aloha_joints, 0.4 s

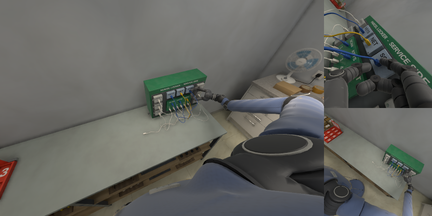R joints 35 74 -80 73 46 48 126, 763 -636 268, 70 71 3, 41 -44 80, 0, tips 0 -29 170, 15 13 178, -15 -25 119. Torso joints 931. Base. Head -24 47. Camera 128 -44 926, 62 -27 -73, -40 -92 -1
[0.613, 1.300, -1.389, 1.282, 0.798, 0.842, 2.205, 0.00, 0.000, -0.029, 0.170, 0.015, 0.013, 0.178, -0.015, -0.025, 0.119, 0.931, 0.000, 0.000, 0.000, -0.412, 0.819]

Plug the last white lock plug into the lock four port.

[0.577, 1.326, -1.378, 1.303, 0.831, 0.845, 2.215, 0.00, 0.000, -0.028, 0.170, 0.015, 0.012, 0.178, -0.015, -0.025, 0.119, 0.931, 0.000, 0.000, 0.000, -0.411, 0.819]
